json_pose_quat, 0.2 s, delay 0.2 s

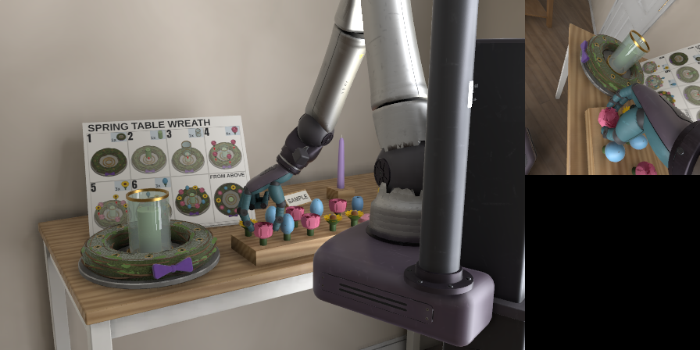R 427 -51 880, 0 0 -100, 82 58 0, 36, tips 15 18 124, 24 69 125, 6 69 126, -10 40 66, -22 39 60. Base. Camera -348 844 1273, 64 -74 -23, -76 -65 -1
{"arm": {"position": [0.427, -0.051, 0.880], "rotation": [0.001, -0.461, -0.888, -0.001], "gripper": 0.036, "thumb": [0.015, 0.018, 0.124], "index": [0.024, 0.069, 0.125], "middle": [0.006, 0.069, 0.126], "ring": [-0.010, 0.040, 0.066], "little": [-0.022, 0.039, 0.060]}, "base": [0.000, 0.000, 0.000]}

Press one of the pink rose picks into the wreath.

{"arm": {"position": [0.427, -0.051, 0.891], "gripper": 0.019, "thumb": [0.017, 0.037, 0.121], "index": [0.023, 0.063, 0.123], "middle": [0.006, 0.063, 0.123], "ring": [-0.010, 0.040, 0.063], "little": [-0.021, 0.039, 0.058]}}
